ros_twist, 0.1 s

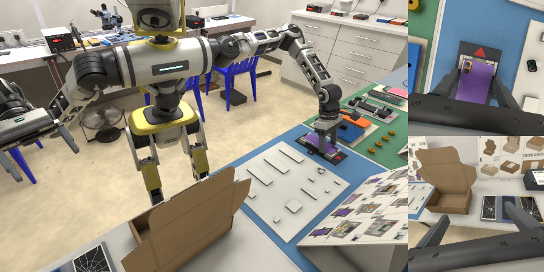R 287 -358 250, 78 36 -52, 45 -89 5, 110. L 363 535 31, 31 7 -95, 19 -98 0, 68. Base. Camera 766 -195 609, -71 33 -62, 42 91 0

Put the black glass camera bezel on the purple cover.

right_twist: {linear: {x: 0.000, y: 0.000, z: 0.000}, angular: {x: 0.00, y: 0.00, z: 0.00}}
right_gripper: {position: 0.110}
left_twist: {linear: {x: -0.001, y: -0.003, z: 0.054}, angular: {x: 0.00, y: 0.00, z: 0.00}}
left_gripper: {position: 0.074}
cmd_vel: {linear: {x: 0.000, y: 0.000}, angular: {z: 0.00}}
